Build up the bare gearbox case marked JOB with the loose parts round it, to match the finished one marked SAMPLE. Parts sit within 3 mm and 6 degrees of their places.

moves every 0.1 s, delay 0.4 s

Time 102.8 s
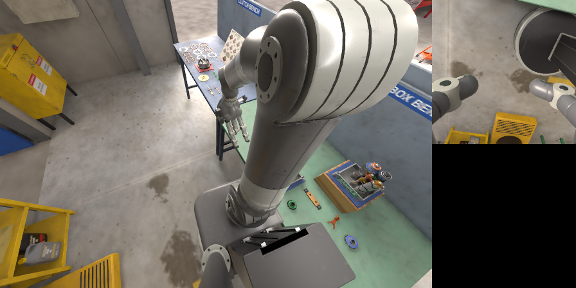C558 R516642366500600500554500416059t500458666i530625657m500540668r470621660e526518284 E481558

B508500500
B519500499
B530500499
Rr500505496 B540500499
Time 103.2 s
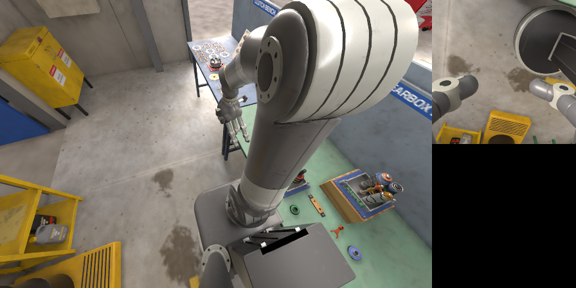C558 R516642366500600500553500415059t500458666i530625657m500540668r470621660e526518284 E481558

B549500499
Rr500503497 B556500500
B560500500
B563500499
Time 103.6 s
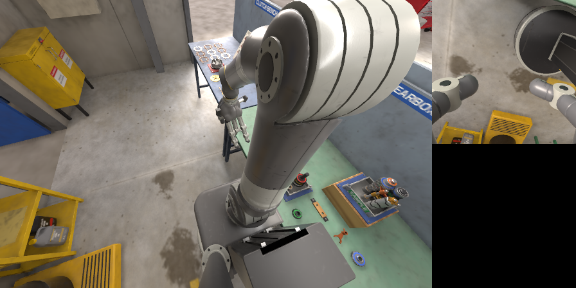C558 R516642366500600500553500415059t500458666i530625657m500540668r470621660e525518286 E481558

B565500499
B564500499
B560500500
B553500500
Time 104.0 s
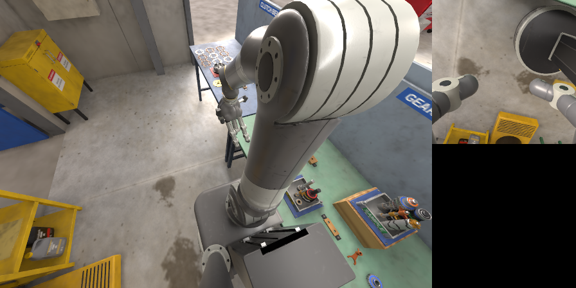C558 R516642366500600500553500415059t500458666i530625657m500540668r470625657e525518287 E481558

B546500500
B537500499
B527500499
B515500500
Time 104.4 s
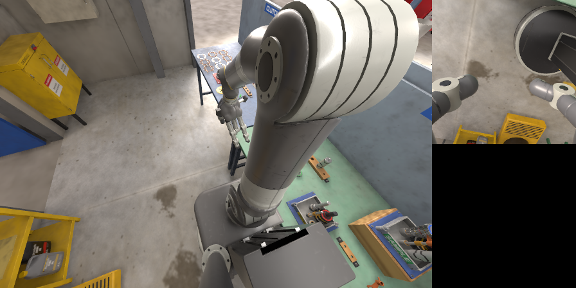C558 R516642365500600500553500415059t500458666i530625657m500540668r470625657e526518286 E481558

B505500499
B500500495
B499500489
B500500482
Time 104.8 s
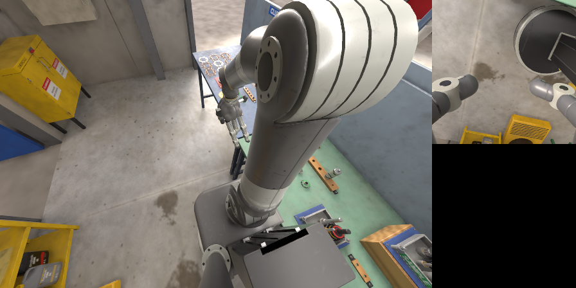C558 R516643365500600500553500415059t500458666i530625657m500540668r470625657e526518284 E481558

B500500474
R501500500 B500500468
B500500462
B500500456
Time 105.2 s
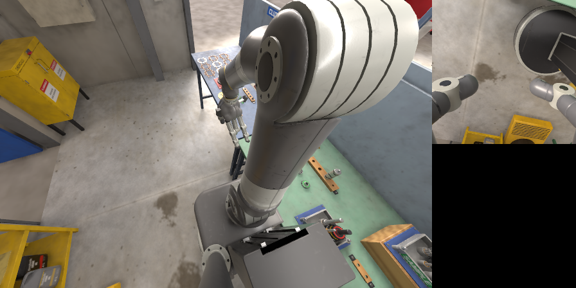C558 R516642366500600500553500415059t500458666i530625657m500540668r470625657e526518284 E481558

B500500450
B500500445
B500500440
B500500436
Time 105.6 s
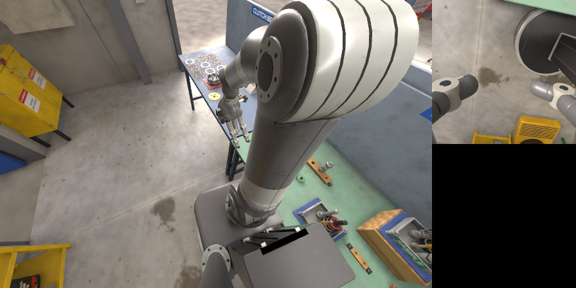C558 R516642366500600500553500415059t500458666i530625657m500540668r470625657e527518284 E481558

R501500500 B500500432
B500500428
B500500424
B500500421
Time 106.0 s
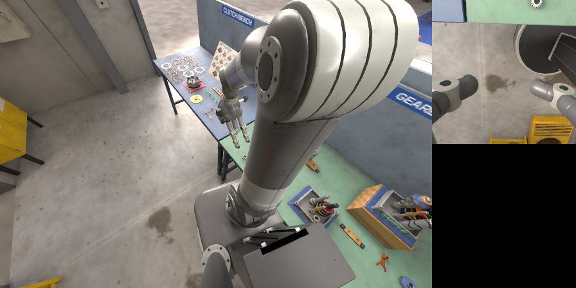C558 R516642366500600500553500415059t500458666i530625657m500540668r470625657e527518284 E481558

B500500420
B500500419
B500500417
B500500416
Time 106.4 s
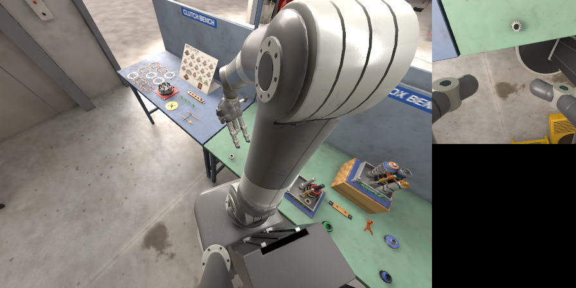C558 R516642366500600500553500415059t500458666i530625657m500540668r470625657e527518284 E481558

B500500417
B500500417
B500500418
B500500420
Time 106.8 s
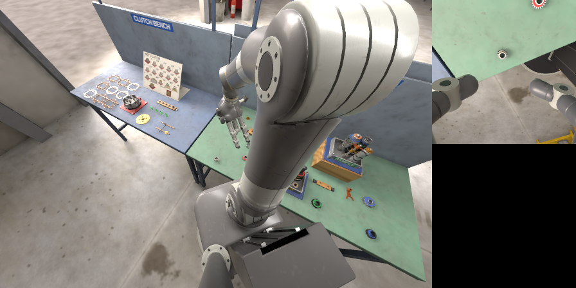C558 R516642366500600500553500415059t500458666i530625657m500540668r470625657e527518284 E481558

B500500423
B500500426
B500500429
B500500432
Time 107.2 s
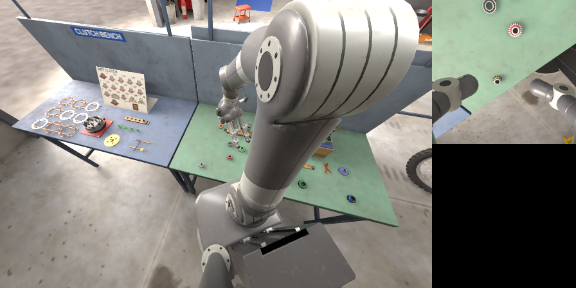C558 R516642366500600500553500415059t500458666i530625657m500540668r470625657e527518284 E481558

B500500437
B500500442
B500500447
B500500452
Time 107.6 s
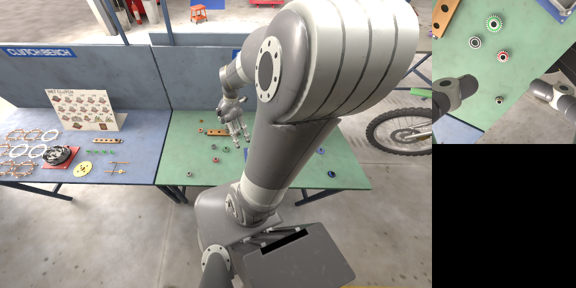C558 R516642366500600500553500415059t500458666i530625657m500540668r470625657e527518284 E481558

B500500458
R499500500 B500500464
B500500471
B500500477
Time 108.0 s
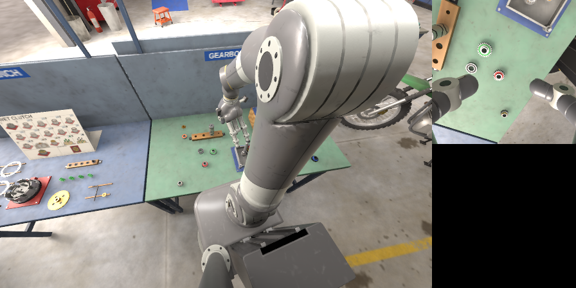C558 R516642366500600500553500415059t500458666i530625657m500540668r470625657e527518284 E481558

B500500484
R499499500 B500500491
hold
hold
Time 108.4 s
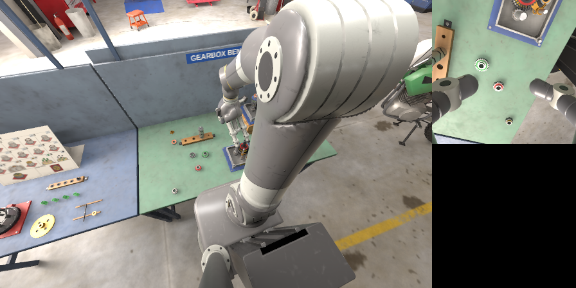C558 R516642366500600500553500415059t500458666i530625657m500540668r470625657e526518284 E481558

R507506499t500499501m500501502
R517513499t500493510m500506510
R528522499m500507510
R536530498
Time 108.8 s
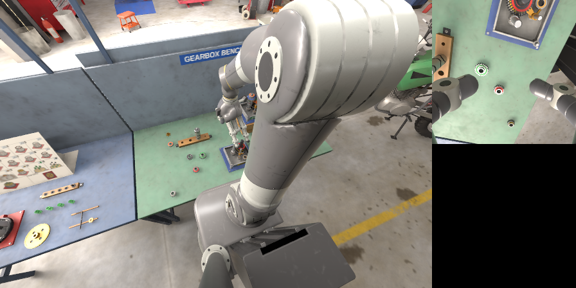C558 R516642366500600500553500415059t500458666i530625657m500540668r470625657e526518284 E481558

R541534497500499500500m500501502
R543534497
R543534497
R543535497
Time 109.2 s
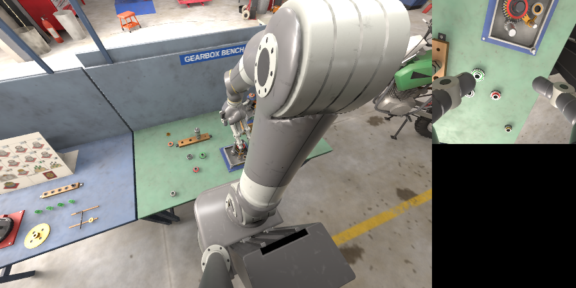C558 R525650365500600500553500415073t500451674i530625657m500547677r470625657e526519289 E481558

R543535497
R542535497
R541535497
R541536497501499499500
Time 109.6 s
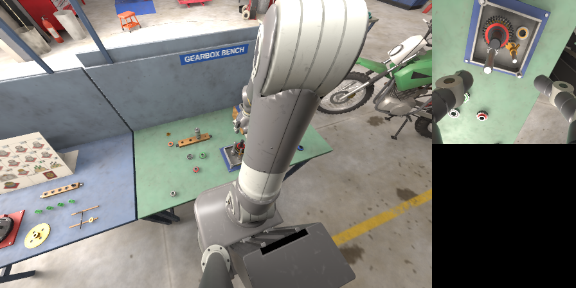C558 R544665364499600500554500416074t500450676i530625657m500548678r470625657e529523302 E481558

R540537498
R539537498
R539536498
R537534497e539524519
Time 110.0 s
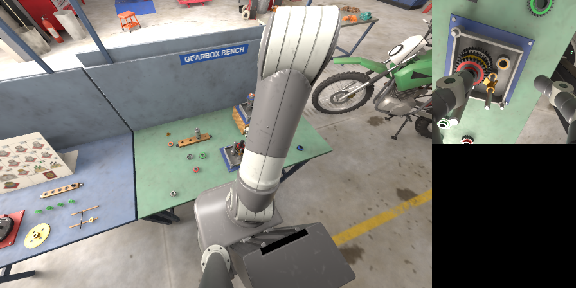C558 R562681362499600499554500416074t500451676i530625657m500548678r470625657e537530318 E481558

R529526498
R519517499
R508508500
hold
